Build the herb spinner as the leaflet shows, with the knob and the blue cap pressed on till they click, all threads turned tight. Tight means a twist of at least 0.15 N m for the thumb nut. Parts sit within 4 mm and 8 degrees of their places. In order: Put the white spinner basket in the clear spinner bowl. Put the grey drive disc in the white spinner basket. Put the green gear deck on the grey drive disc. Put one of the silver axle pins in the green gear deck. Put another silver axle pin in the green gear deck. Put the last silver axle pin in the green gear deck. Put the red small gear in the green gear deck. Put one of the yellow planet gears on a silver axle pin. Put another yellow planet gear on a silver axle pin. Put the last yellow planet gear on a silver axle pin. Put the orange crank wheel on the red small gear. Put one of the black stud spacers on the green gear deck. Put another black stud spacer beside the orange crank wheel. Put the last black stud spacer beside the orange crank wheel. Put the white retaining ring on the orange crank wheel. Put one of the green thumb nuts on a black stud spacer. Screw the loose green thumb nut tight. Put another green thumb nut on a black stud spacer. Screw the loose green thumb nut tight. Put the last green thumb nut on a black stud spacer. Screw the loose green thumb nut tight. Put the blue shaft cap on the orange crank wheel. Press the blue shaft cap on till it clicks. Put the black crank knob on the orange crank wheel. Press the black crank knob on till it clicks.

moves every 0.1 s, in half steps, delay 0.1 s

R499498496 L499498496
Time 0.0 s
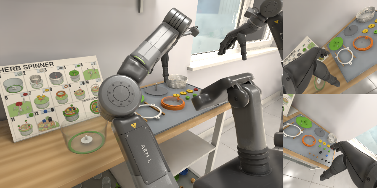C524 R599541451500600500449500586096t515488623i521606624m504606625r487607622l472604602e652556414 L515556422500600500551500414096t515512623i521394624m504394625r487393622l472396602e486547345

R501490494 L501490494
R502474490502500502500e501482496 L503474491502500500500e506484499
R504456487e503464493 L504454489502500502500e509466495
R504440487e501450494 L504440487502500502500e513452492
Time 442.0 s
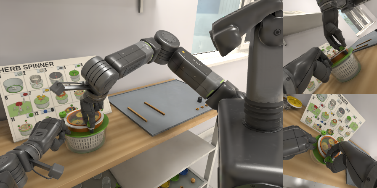C524 R458585380499600500454499589013t512531623i524558624m504560625r490543556l478542551e520529419 L439594375512564576490577437000t521456580i517449626m506456574r490460566l478461560e462569256

R502498502500486500500 Li500504498
Li500504498
R502498502
hold
R502498502500498500500t507515496i498493498m501492497
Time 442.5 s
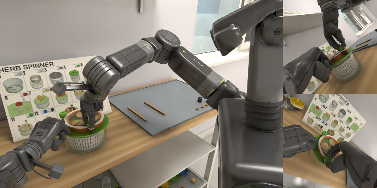C524 R458585380500600501449499586013t514531623i524559625m504560625r490543556l478542551e520528420 L439594375512564576490577437000t521456580i517449625m506456574r490460566l478461560e462569257

R502498502500492500500t500499500i500499500m500499500
R502498502500490500500i500501500m500501500
R502498502500490500500t500499500i500502500m500501500
R502498502500490500500t501499500i499502500m500502500
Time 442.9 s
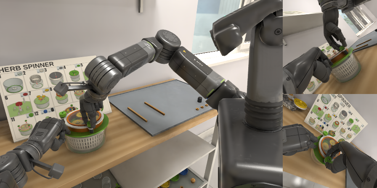C524 R458585380500600501445499583017t513528624i524561625m504561625r490543556l478542551e521529421 L439594376512564576490577437000t521456580i517449625m506456574r490460566l478461560e462569257

R502498502500490500500t501498500i500502500m500503500
R502498500500492500500t501493500i500509500m500510500r500498504l500499503
R502498500500492500500t501489500i500515500m501513500
Rt501492500i499511500m502510500r500498507l501498506
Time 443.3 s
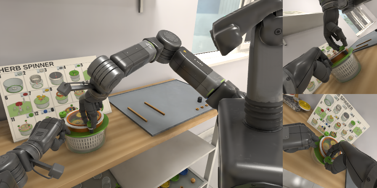C524 R458585380500600501439499580029t514523624i524568625m504568625r490542558l478541552e522529422 L439594376512564576489577437000t521456580i517449625m506456574r490460566l478461560e462569257

R504500501500496500500t501497500l500499503
R504492501500496500500r500500504
R504476501i500499500r500500502l500500502
R505464503r500500502
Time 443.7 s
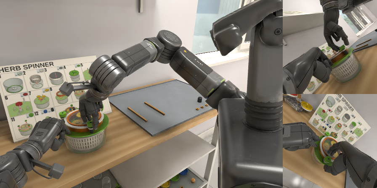C524 R458583380500600501437499577042t515518624i523576625m506575625r490541564l478540557e523528423 L439594376512564576490577437000t521456580i517449625m506456574r490460566l478461560e462569257

R509466507
R518476513498498500500l501500501
R528484522500496500500r500500501l501500501
R547490539500492500500 L502502498
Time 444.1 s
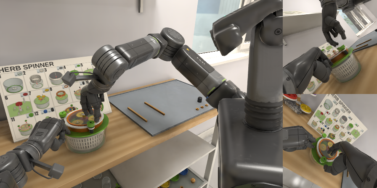C524 R461578383500600500436499577042t515518624i523575625m506575625r490541566l479540559e526527426 L439594376512564576490577437000t521456580i517449625m506456574r490460566l478461560e462569257

R570494558500490500500l500500501 L501492496
R588498571500488500500e586510584 L501480492
R593500577500488500500e598516584 L502468488i500502499
R595504576500488500500 L503464483i500500499
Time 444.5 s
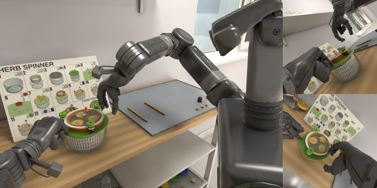C524 R477578396499600500430499571042t515518624i523575625m506575625r490540566l479540559e542529442 L439591374512564576490577437000t521456580i518455624m506456574r490460566l478461560e462567255

R593508575500488498500 L503470483
R593510575500486498500 L501478482
R591512575500486498500 L503482479i499497501
R591514575502488500500 L506482471
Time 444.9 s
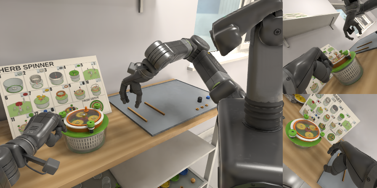C524 R495580411499600500424499564042t515518624i523575625m506575625r490540566l479540559e565539456 L439586370512564576490577436000t521457580i518455623m506456574r490460566l478461560e463564252

R591516575502488500500 L508480460i500498501
R593516575502488500500 L506480450
R592516573500488498500 L508482448i500498501
R590516573500488498500 L508482448
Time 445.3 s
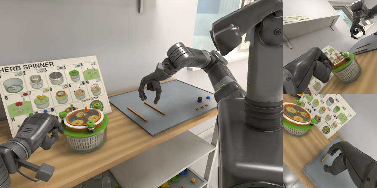C524 R514584426499600500418499558042t515518624i523575625m506575625r490540566l479540559e592558462 L440582362512564576490577437000t521456580i518453624m506456574r490460566l478461560e466562244

R591516575500486498500 L508482446
R591516575502486500500e609614461 L510482446
R591516575502488500500 L508480446
R590516573500488500500 L510480448
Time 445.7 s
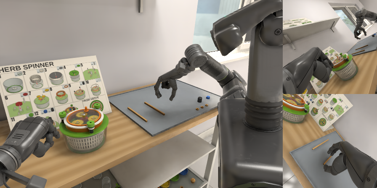C524 R530587439499600500414499551042t515518624i523575625m506575625r490540566l479540559e611575457 L441579353512564576490577437000t521456580i518453624m506456574r490460566l478461560e470561237

R593516575500486498500 L508480446
R593516575502486498500e573560434 L510482446
R590516573502486498500 L508482446
R590516573502488500500 L508482448
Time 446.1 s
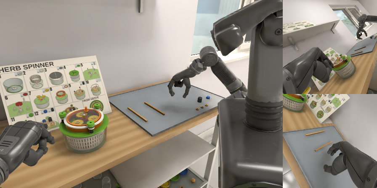C524 R550591456499600500409499542042t515518624i523575625m506575625r490540566l479540559e630595442 L443575341512564576490577437000t521456580i518453624m506456574r490460566l478461560e477559227

R589516575502488500500e545522449 L507482452
R588516573502486500500 L506486461
R588516573502486498500 L504490471
R589516575502486498500e528492473 L501494484
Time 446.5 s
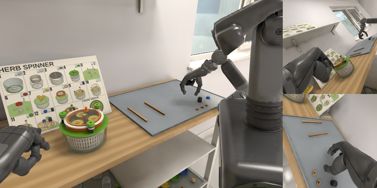C524 R569594471499600500406499533042t515518624i523575625m506575625r490540566l479540559e637599432 L444572332512564576490577437000t521456580i518453624m506456574r490460566l478461560e481559222

R589516575502488498500e522486482
R589516575500488500500e515482492
R586514574500488500500e516470496
R586516572502486500500e509468505
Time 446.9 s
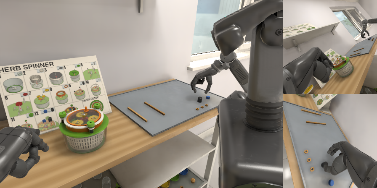C524 R585597485499600499403499526042t515518624i523575625m506575625r490540566l479540559e640597430 L445572332512564576490577437000t521456580i518453624m506456574r490460566l478461560e482559221

R584516570502488498500e500468514
R570518558502490498500e502466512
R547520539502492498500e507470503
R523520521
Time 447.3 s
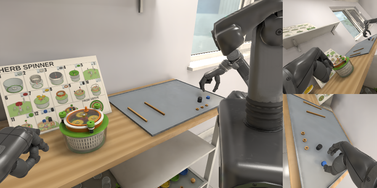C524 R602602498499600500402499518042t515518624i523575625m506575625r490540566l479540559e642589432 L445572332512564576489577436000t521456580i518453624m506456574r490460566l478461560e482559222

R510520511
R505518503
R502518500
R500514498
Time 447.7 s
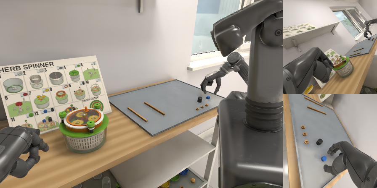C524 R603606500499600500401499517042t515518624i523575625m506575625r490540566l479540559e642589431 L445572332512564576489577436000t521456580i518453624m506456574r490460566l478461560e481560222

hold
hold
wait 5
R496496499 L495500497
L495502495
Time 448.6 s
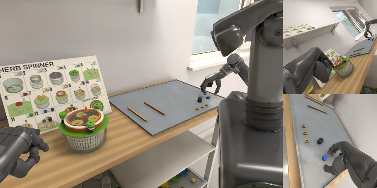C524 R603607500500600500401500517042t515518624i523575625m506575625r490540566l479540559e642590431 L445572332512564576489577436000t521456580i518453624m506456574r490460566l478461560e481560222

L495502497
hold
hold
hold
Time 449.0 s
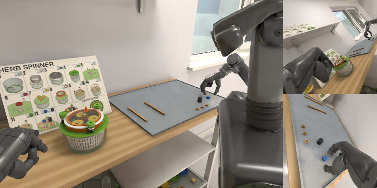C524 R603607500500600500401500517042t515518624i523575625m506575625r490540566l479540559e642590431 L444572332512564576490577436000t521456580i518453624m506456574r490460566l478461560e481560222

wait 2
R493504497t500504500i500496500m500495500
R491510495
R489516494t500504500i500495500m500495500
R489518494t500503500i500495500m500495500
R493516497t500503500i500496500m500495500
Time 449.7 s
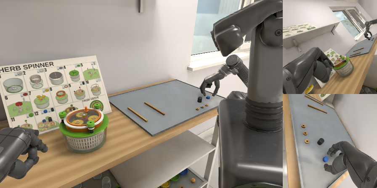C524 R601610499500600500401500517032t515522624i523570625m506570625r490540566l479540559e642591430 L444572332512564576489577436000t521456580i518453624m506456574r490460566l478461560e481560222

R498512498t500503500i500495500m500495500
Rt500503500i500496500m500495500
Rt500503500i500495500m500495500
R498498498t499504500i500495500m500495500
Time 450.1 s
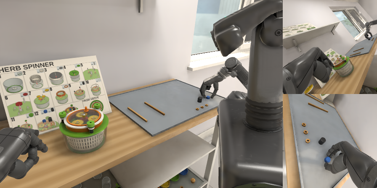C524 R601612499500600500401500517023t516526624i523564625m506563626r490540566l479540559e642592429 L444572332512564576489577436000t521456580i518453624m506456574r490460566l478461560e481560222

Rt499504500i500495500m500495500
Rt500504500i500495500m500495500
R500496498t500501500i500499500m500499500
R500486498t501509498i499497499m500497498r500500498l500500499
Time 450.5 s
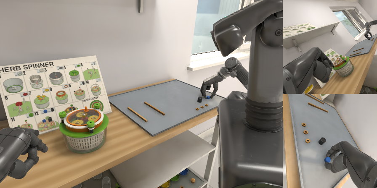C524 R601612499500600500401499517016t515528624i524560626m506559626r490540566l479540559e642592429 L444572332512564576489577436000t521456580i518453624m506456574r490460566l478461560e481560222

R498474498t502517495i499494497m500493496r500500497l500500497
R493462495t502520493i499491496m500491495r500500497l501500497
R486460490t502519494r500500497
R473464482t501519494i498489497m499490496r500500497l501501498
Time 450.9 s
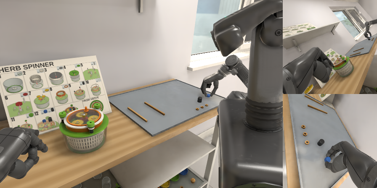C524 R600608499499600500401499517014t515530624i524559625m506558625r490540564l479540557e642590430 L444572332512564576489577436000t521456580i518453624m506456574r490460566l478461560e481560222

R457468472500498500500r500500497l500500498
R434472456r500500497l500500498e498510498
R414476443r500500497l500500498
R403478436500498500500
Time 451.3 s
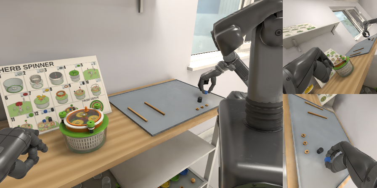C524 R590601492500600500401500516013t515530624i524559626m505558625r490540560l479540554e642590431 L444572332512564576489577436000t521456580i518453624m506456574r490460566l478461560e481559222

R403478436r500501498l500501498
R403478434
R403478434e485494521
R403478434498498502500i498490496r499501499l500501499e478494528
